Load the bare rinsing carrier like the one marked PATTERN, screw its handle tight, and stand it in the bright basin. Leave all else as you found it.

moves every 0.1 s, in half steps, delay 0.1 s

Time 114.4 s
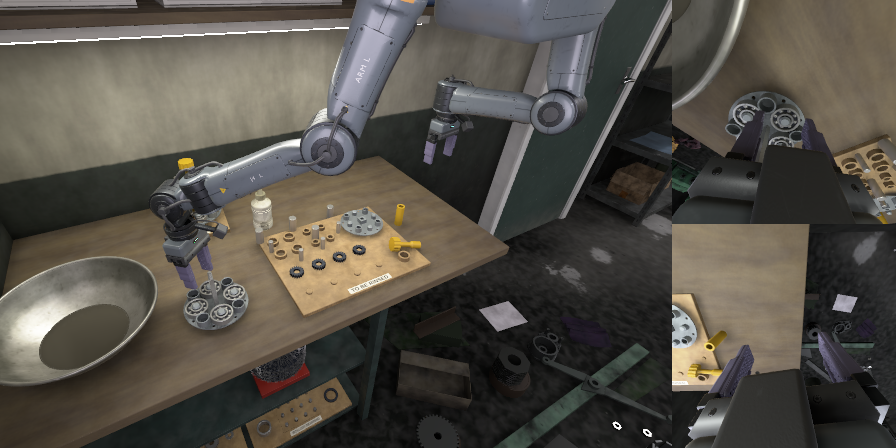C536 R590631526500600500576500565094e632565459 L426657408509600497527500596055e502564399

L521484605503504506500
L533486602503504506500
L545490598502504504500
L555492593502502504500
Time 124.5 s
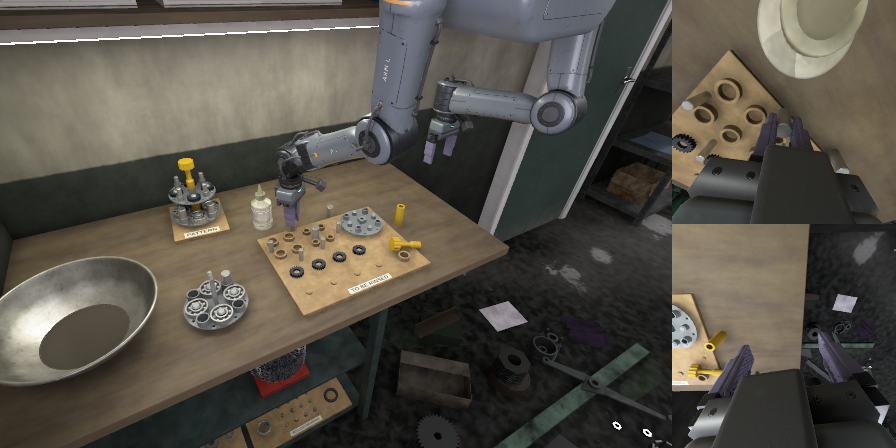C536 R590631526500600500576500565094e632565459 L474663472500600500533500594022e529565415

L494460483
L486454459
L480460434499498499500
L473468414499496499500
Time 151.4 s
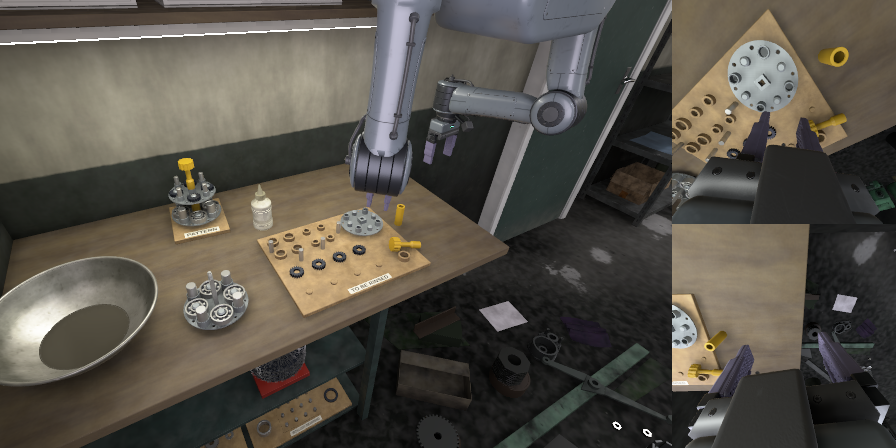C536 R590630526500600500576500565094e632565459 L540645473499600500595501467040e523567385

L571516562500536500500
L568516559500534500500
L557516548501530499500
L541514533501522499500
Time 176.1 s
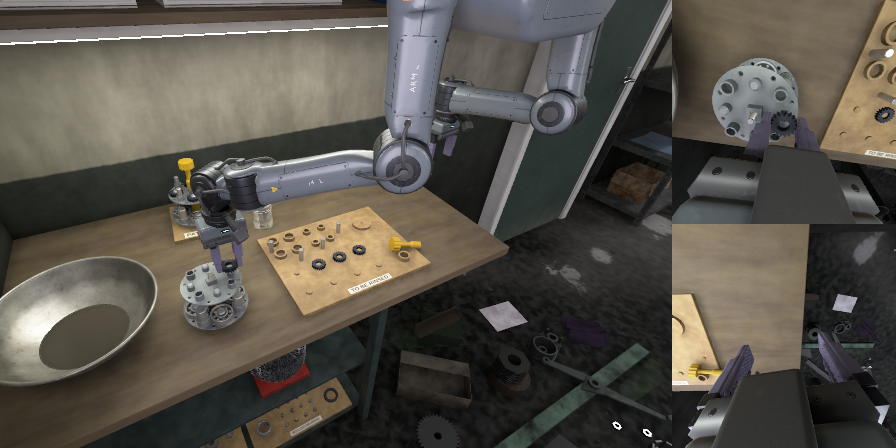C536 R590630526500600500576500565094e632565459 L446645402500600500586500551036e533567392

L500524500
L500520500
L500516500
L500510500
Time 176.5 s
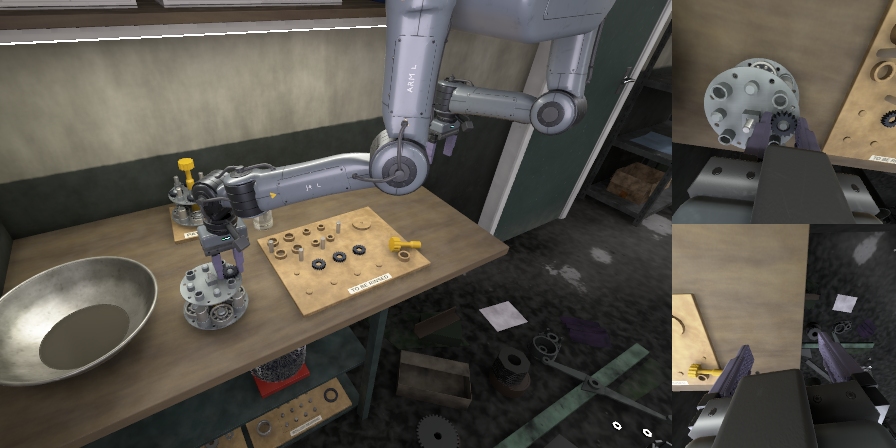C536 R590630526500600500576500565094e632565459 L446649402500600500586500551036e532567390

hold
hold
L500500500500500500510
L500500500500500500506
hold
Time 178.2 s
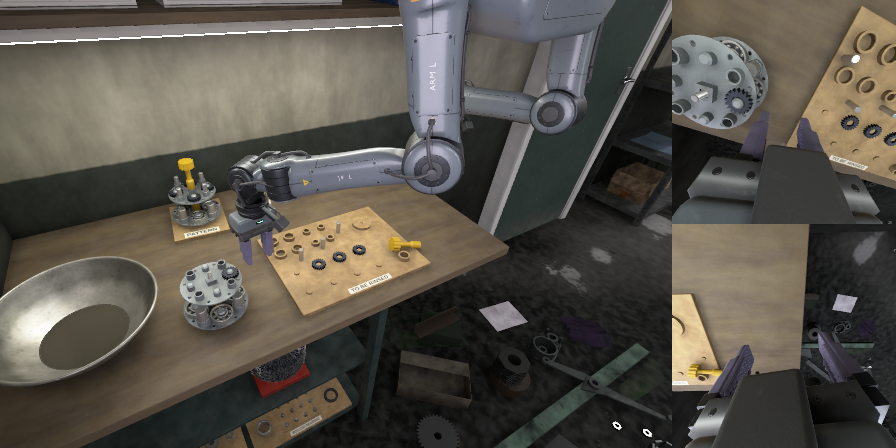C536 R590631526500600500576500565094e632565459 L464645413499600499572501569042e547565389

L591522555500468500500e542484482
L591532553500466500500e532488489
L585544553500466500500e518492490
L573552545500470500500e507496493
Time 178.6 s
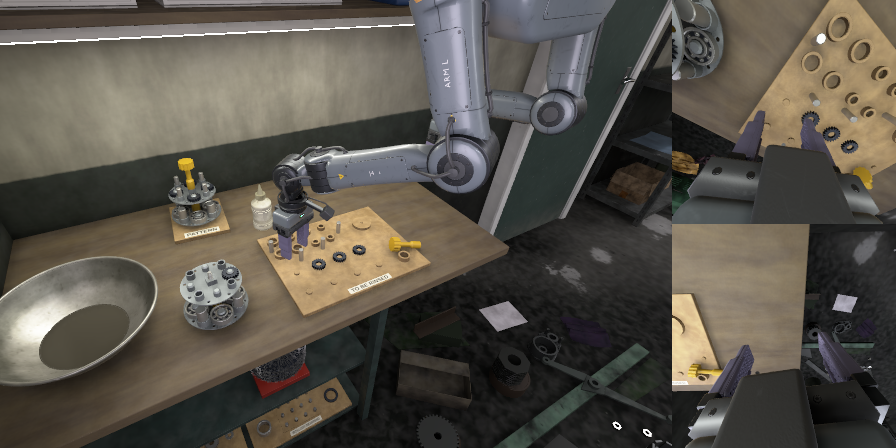C536 R590631526500600500576500565094e632565459 L484650425500600500552500585053e557561385

L550552531501476499500e500500503
L532546519501482499500
L512526508500490500500
hold
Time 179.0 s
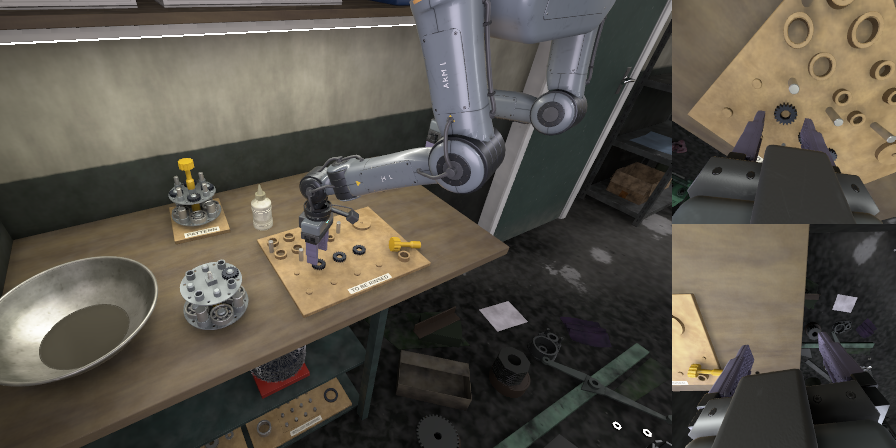C536 R590631526500600500576500565094e632565459 L496661433500600500534500594053e557561385

hold
hold
L500516500e493502499
L500530500e483506498
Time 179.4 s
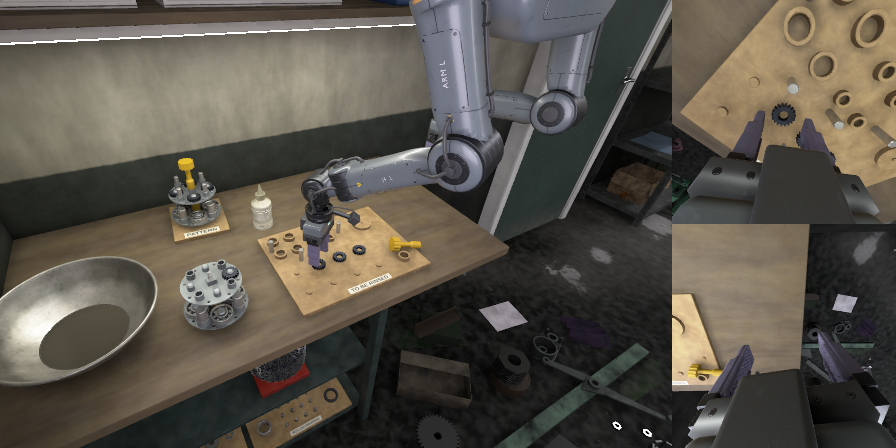C536 R590631526500600500576500565094e632565459 L496662433500600500533500594053e557561386

L499530499e484506502
L500524500501500499500e492504506
L500514500
hold
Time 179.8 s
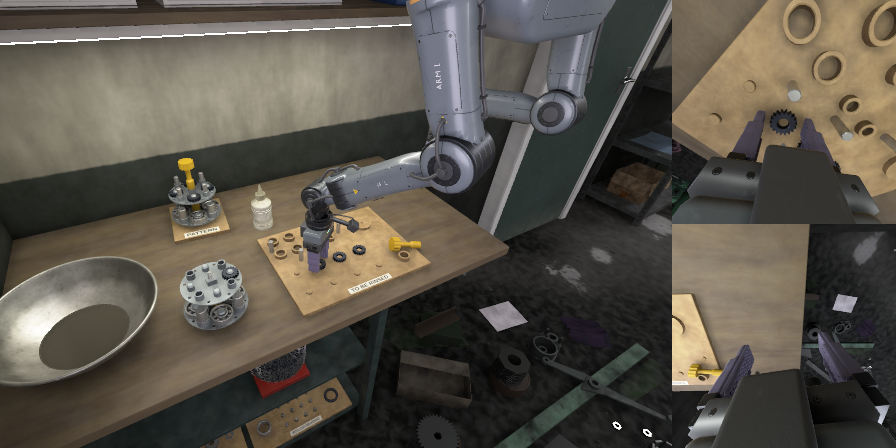C536 R590630526500600500576500565094e632565459 L497669433500600500533500594053e554563386

hold
L500500500500500500460
L500500500500500500460
L500500500500500500460
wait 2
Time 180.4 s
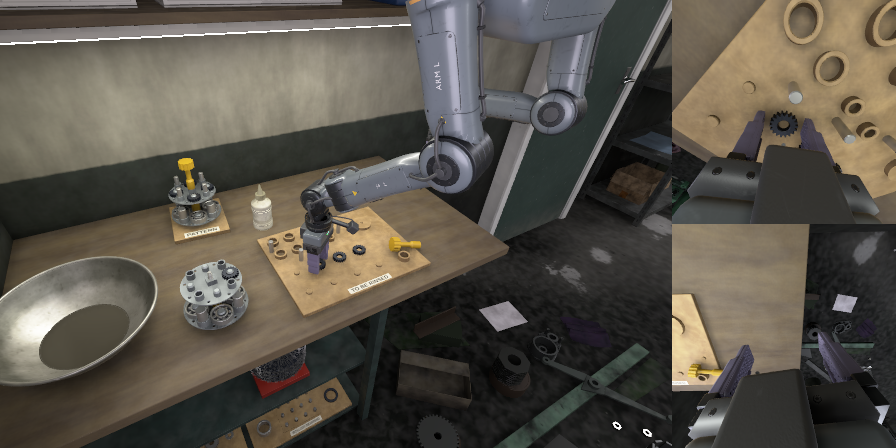C536 R590631526500600500576500565094e632565459 L496669433501600500533500594052e554563386

L500500500500500500463
L500496500
L500480500500498500500
L496458499500496500500
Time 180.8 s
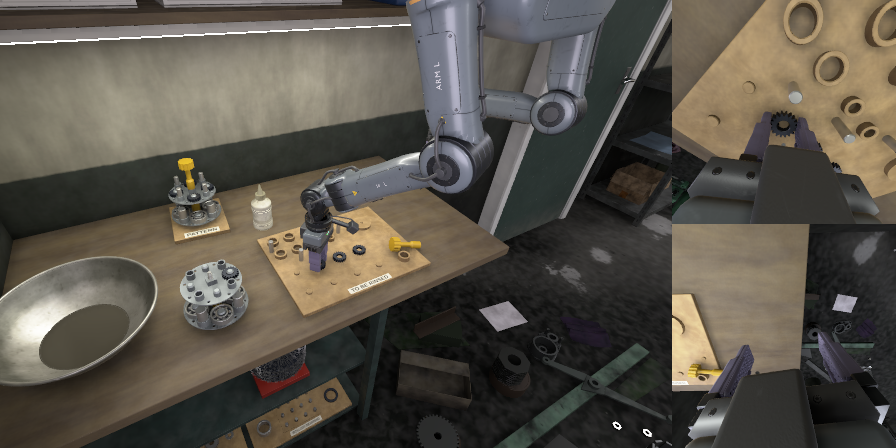C536 R590631526500600500576500565094e632565459 L496669433501600500533500594036e554563386

L476438496500486500500
L455428493500476500500
L433432486500470500500
L420442480500470500500
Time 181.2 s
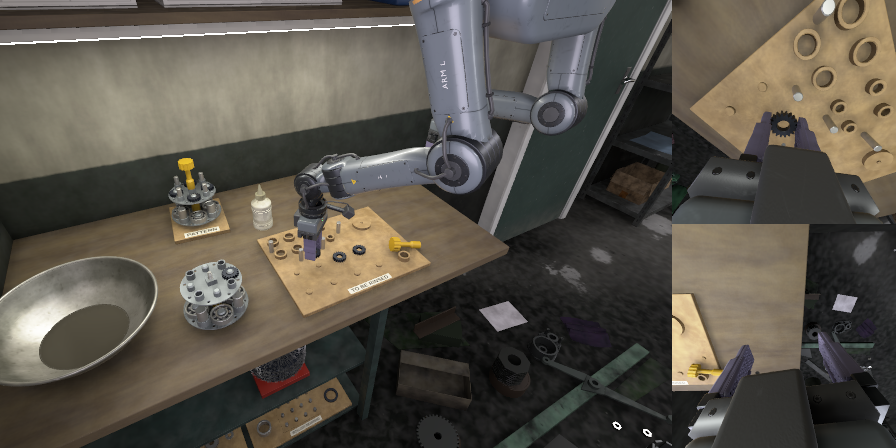C536 R590630526500600500576500565094e632565459 L491656432501600500523500597036e557562384

L413452473500470500500
L411460466499470501500
L414464454499468501500
L418468444500468500500
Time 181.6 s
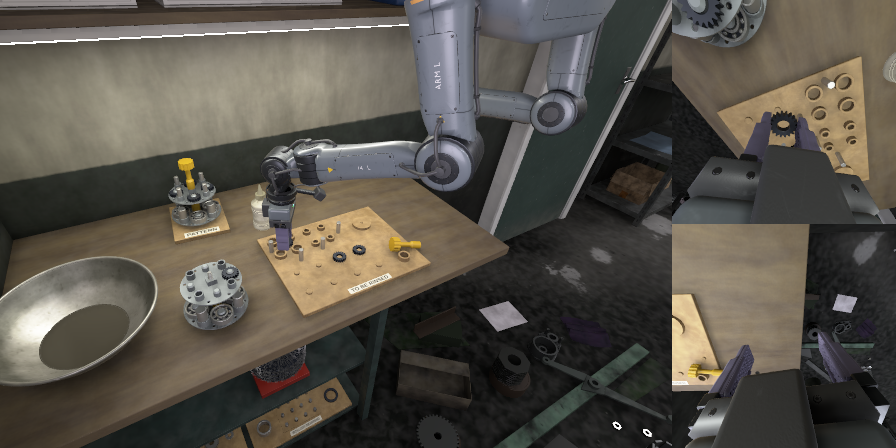C536 R590630526500600500576500565094e632565459 L473645426500600500499500600036e551564390

L423474436500468500500
L427478429499468501500
L435482420499468501500
L444486414500470500500
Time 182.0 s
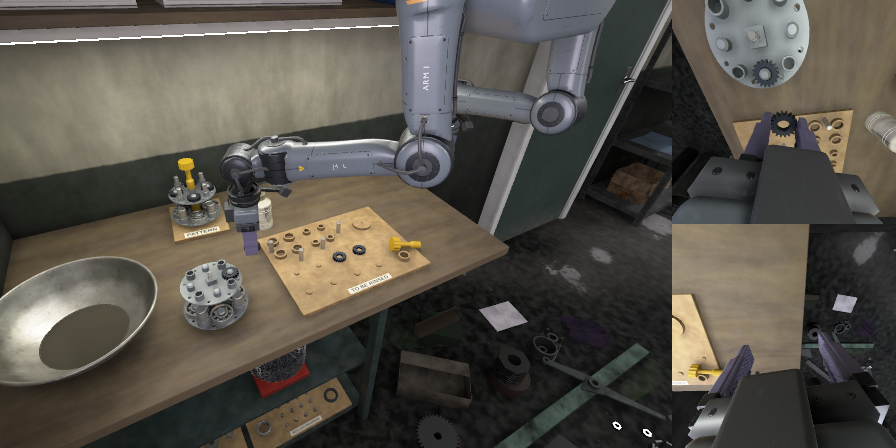C536 R590630526500600500576500565094e632565459 L455639412500600501475499597036e542566396

L455490411499472499500
L462494415497474500500
L475504433499480501500
L486514457500488500500
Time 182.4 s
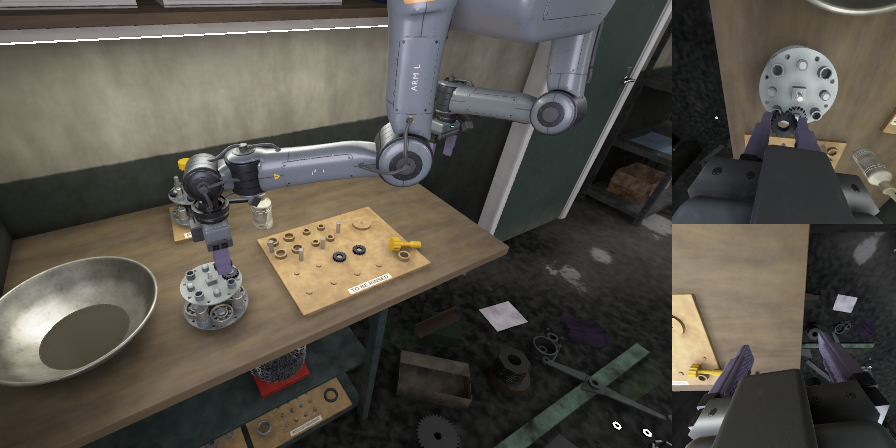C536 R590630526500600500576500565094e632565459 L445637392500600500454500589036e533567398

L494530480500494500500
L497538494
L501526501
hold
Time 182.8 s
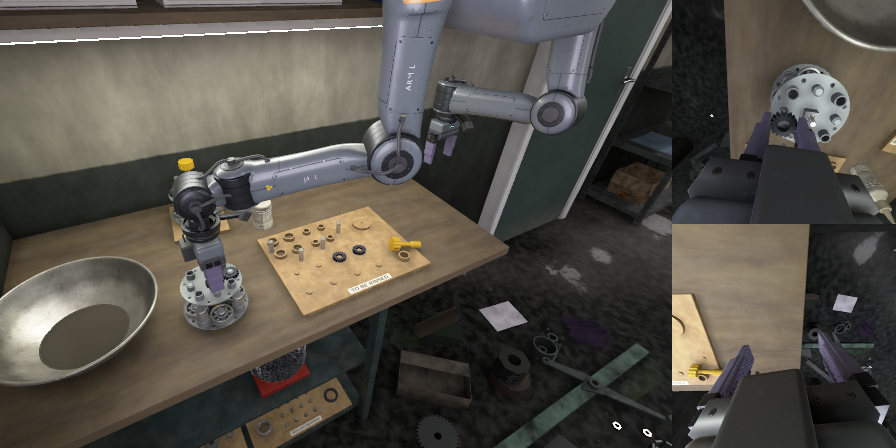C536 R590630526500600500576500565094e632565459 L443642386500600501448500586036e530567400

hold
L500506497
L498516496
L497522497
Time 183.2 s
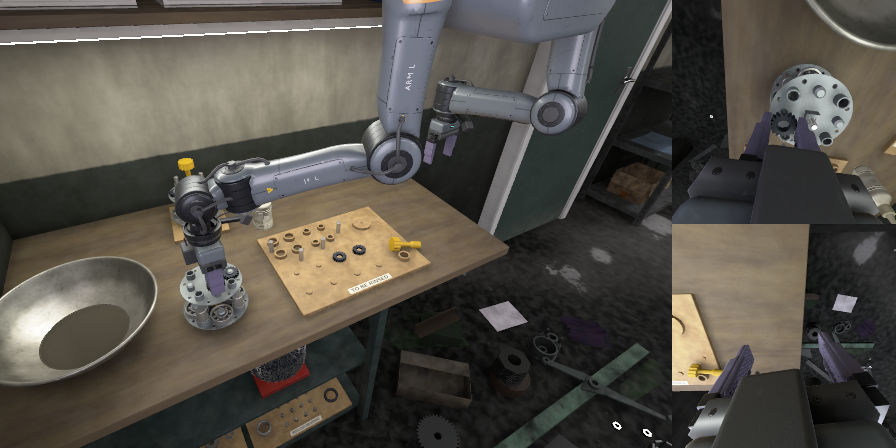C536 R590630526500600500576500565094e632565459 L443644386500600500449500586036e529567400

L500524500
L500522500
L500516500
hold
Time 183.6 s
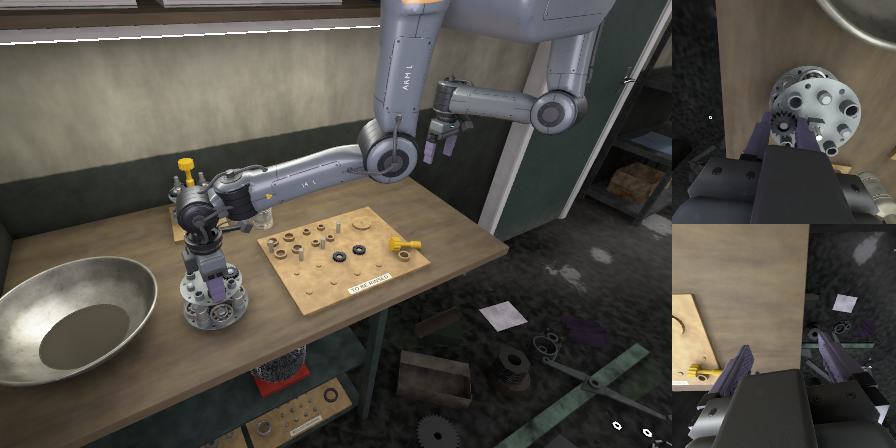C536 R590630526500600500576500565094e632565459 L443649386500600501449500586036e528567401

L500502500
hold
L500500500
L500500500500500500510
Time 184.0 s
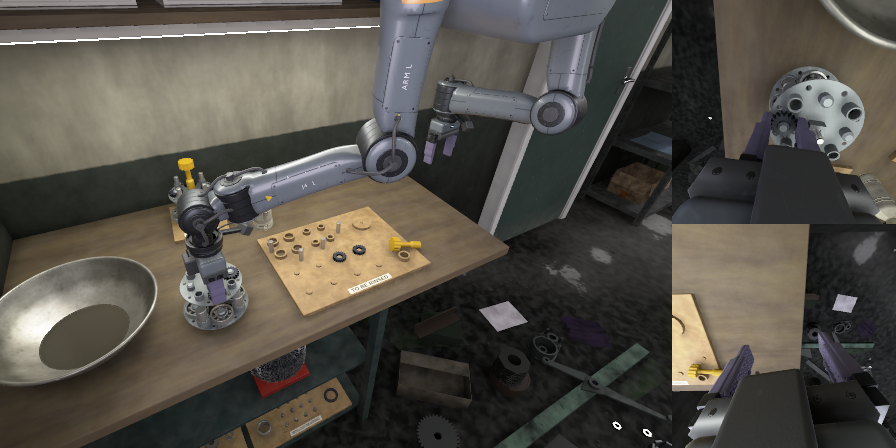C536 R590630526500600500576500565094e632565459 L443650386500600500449500586036e527567401

L500500500500500500506
hold
hold
hold
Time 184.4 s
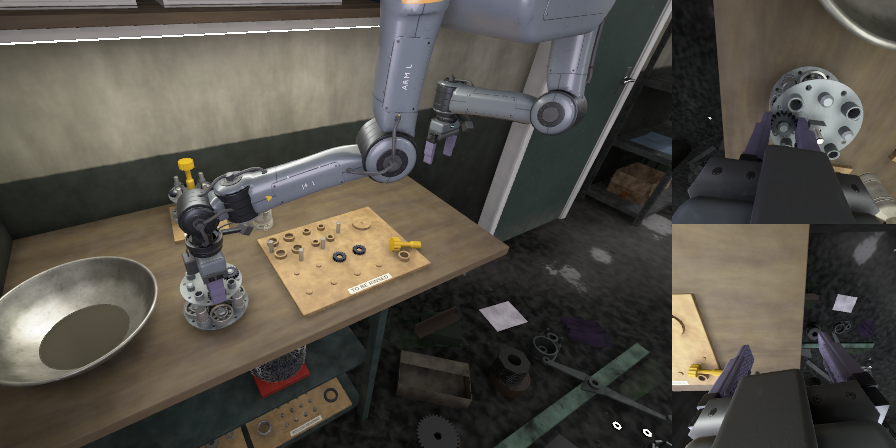C536 R590631526500600500576500565094e632565459 L443650386500600501449499586036e527567401

hold
L500498500
L500480500
L501462501
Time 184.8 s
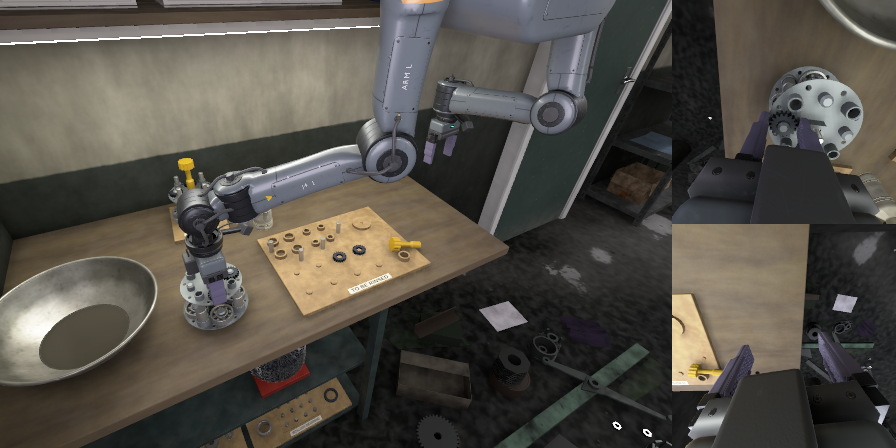C536 R590630526500600500576500565094e632565459 L443650386500600501449500586042e527567401

L503460506500502500500
L507466510500504500500
L507480507
Le505500489
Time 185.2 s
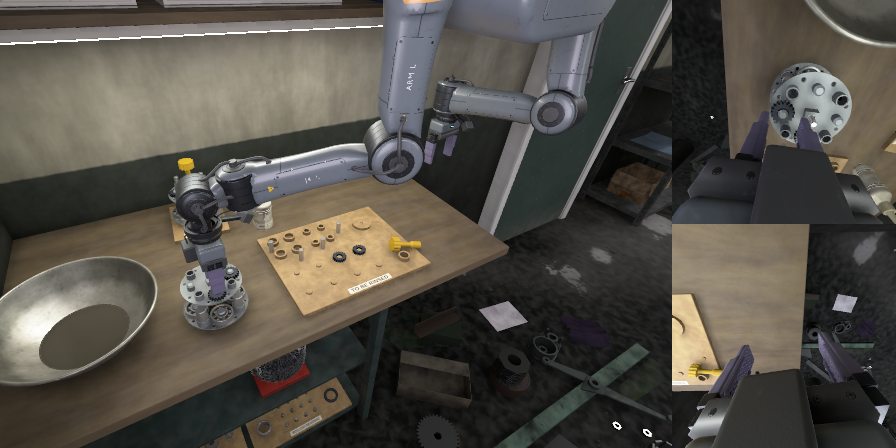C536 R590631526500600500576500565094e632565459 L444642387500600500450500587042e531567400

hold
L500500497500500500511e501500487
L513498521500506500500e517498488
L537496546500514500500e538496492
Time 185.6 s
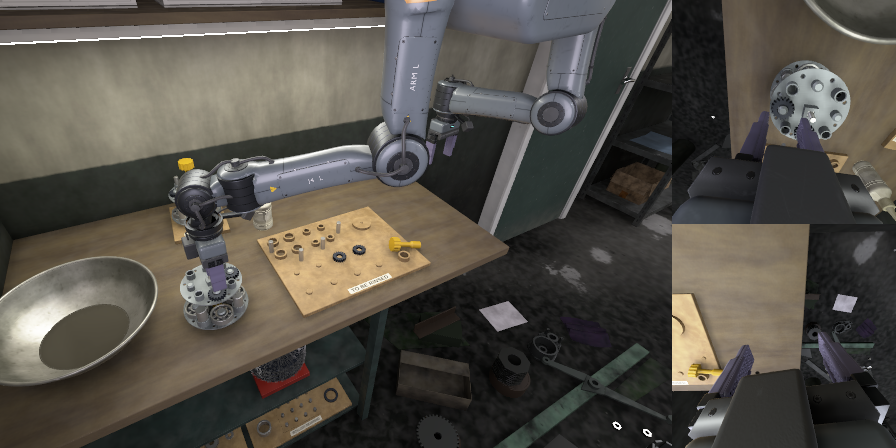C536 R590630526500600500576500565094e632565459 L444641387500600500450500587042e532567398

L556498566500520500500
L564502575500524500500
L569504576500524500500
L573508574501524499500
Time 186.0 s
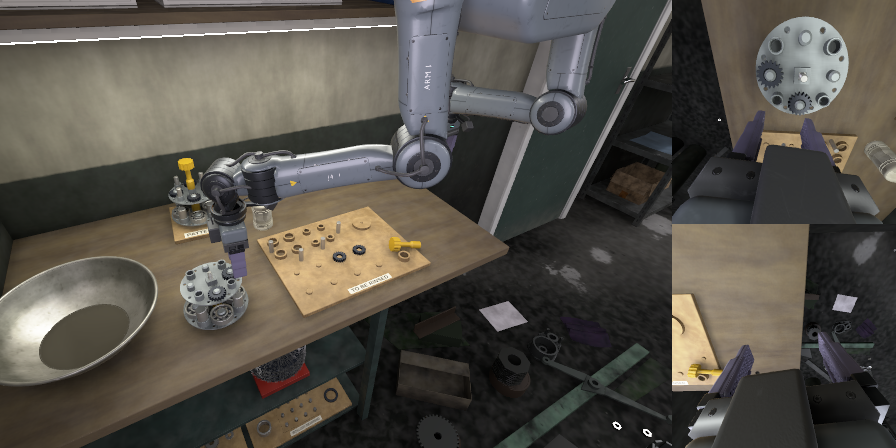C536 R590631526500600500576500565094e632565459 L455641400500600500463500593053e543566395

L576510571501524499500
L576512569500524500500
L578514566500524500500
L580514564501524501500
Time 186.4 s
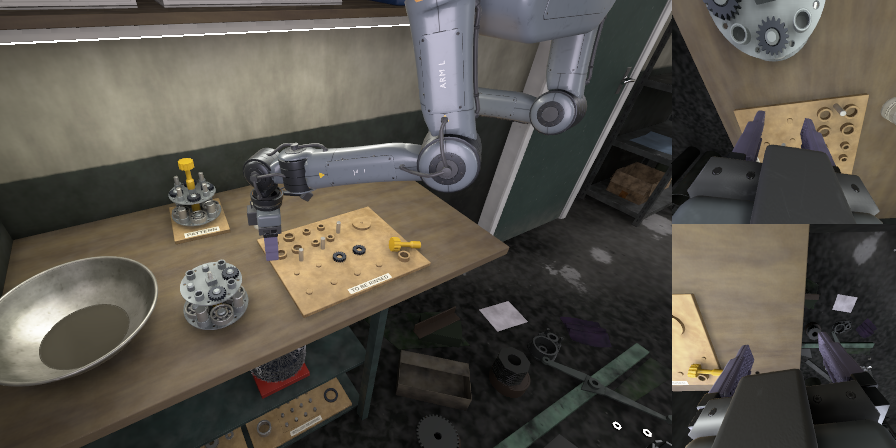C536 R590631526500600500576500565094e632565459 L471643417500600499481501598053e553563387

L581516563503524500500
L582518558501524499500
L585520556500524500500
L588522553500524500500
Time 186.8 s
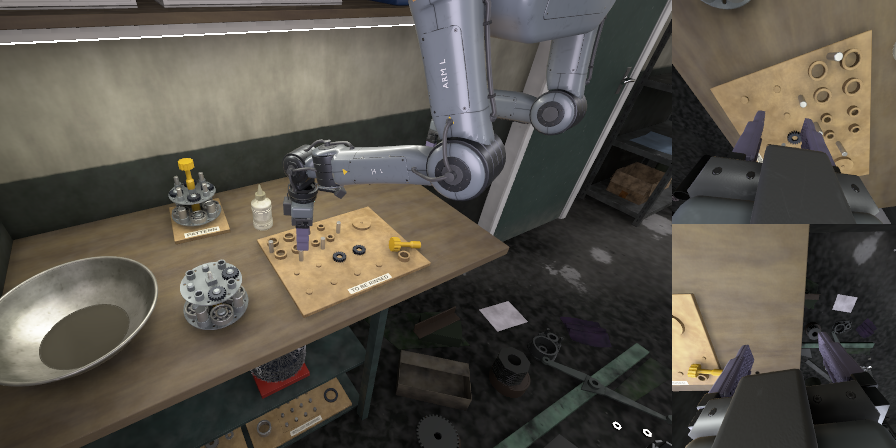C536 R590631526500600500576500565094e632565459 L489646431500600500500500600053e555560376

L588526550501524499500
L589528548501522499500
L586532546500522500500
L583538540500522500500
